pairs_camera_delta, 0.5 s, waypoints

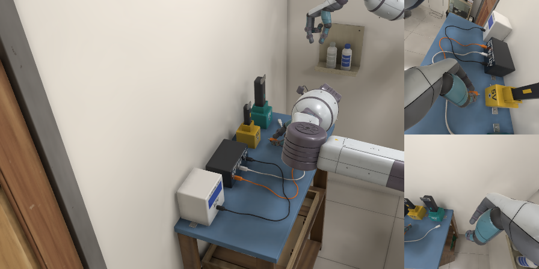R 467 -390 1974, -4 97 24, -75 -19 63, 10, tips 22 37 153, 23 79 155, 9 55 92. L 288 18 1878, -59 27 77, 18 -88 44, 0, tips 22 -45 153, 24 -72 155, 9 -56 79. Base. Camera 1233, -10 -79 -61

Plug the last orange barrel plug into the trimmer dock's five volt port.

R: position x=+0 y=-1 z=+0 grip=+1 thumb thumb_x=+0 thumb_y=+0 thumb_z=+0 index index_x=+0 index_y=+0 index_z=+0 middle middle_x=+0 middle_y=+0 middle_z=-1 | L: position x=-13 y=+2 z=+10 rotation rx=-0.1 ry=+0.1 rz=-0.2 thumb thumb_x=+1 thumb_y=-9 thumb_z=-3 index index_x=+1 index_y=+9 index_z=-3 middle middle_x=+0 middle_y=-1 middle_z=-1 | base forward=-1 left=-1 turn_left=+0.0
